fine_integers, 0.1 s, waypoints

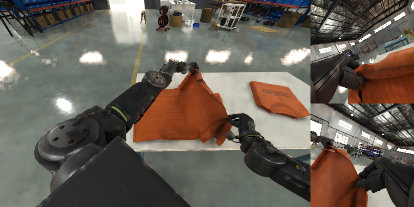R 530 -37 1022, 46 48 -75, 86 -4 50, 0, tips 13 37 105, 19 46 107, 4 45 106, -10 38 102, -23 40 92. L 793 244 1022, 43 -47 -77, -79 21 -57, 0, tips 11 -42 101, 17 -48 105, 2 -49 106, -10 -41 103, -23 -43 92. Base. Head 40 48. Camera 116 51 1419, 51 43 -74, 64 -77 0
52988,-3733,102234,19686,21589,11029,0,1286,3718,10477,1939,4633,10666,387,4465,10606,-1028,3793,10248,-2319,4000,9190,79279,24448,102221,-16160,23674,-10266,0,1107,-4219,10062,1722,-4771,10546,178,-4880,10595,-1021,-4148,10263,-2317,-4301,9193,0,0,0,6979,8363

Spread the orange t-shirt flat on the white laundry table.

53004,-3785,99945,19602,21591,11166,3,1823,7547,7907,1491,2113,9367,420,3121,9841,-1026,3861,10242,-2336,4024,9188,79253,24448,99900,-16166,23662,-10256,0,1782,-6693,8377,1585,-2801,9571,403,-3683,9978,-1018,-4212,10252,-2310,-4297,9194,-8,2,1,6873,8363
